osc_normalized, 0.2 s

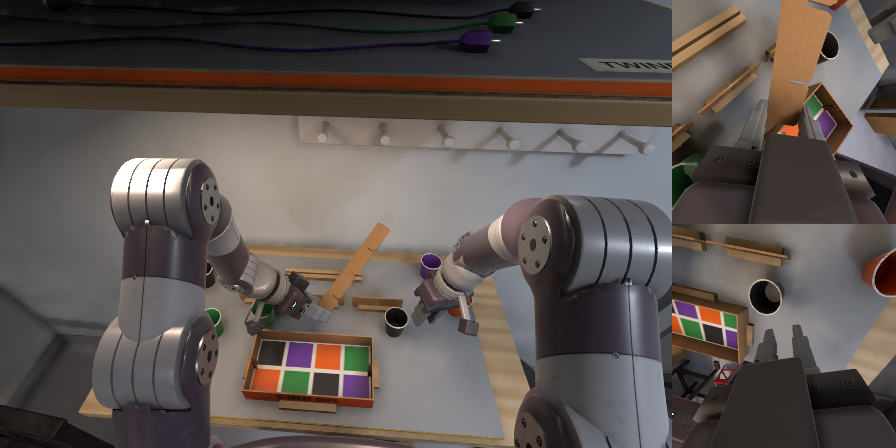R 401 -164 132, 2 21 -98, 34 -92 -19, 24. L 416 68 116, 15 -62 -77, -78 -55 30, 44. Base. Camera 24 5 769, 72 4 -70, 6 -100 0

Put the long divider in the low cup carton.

[0.020, 0.148, 0.070, 0.209, -0.038, -0.310, 0.48, -0.070, -0.060, 0.010, -0.096, 0.206, -0.034, 0.14, 0.000, 0.000, 0.000]
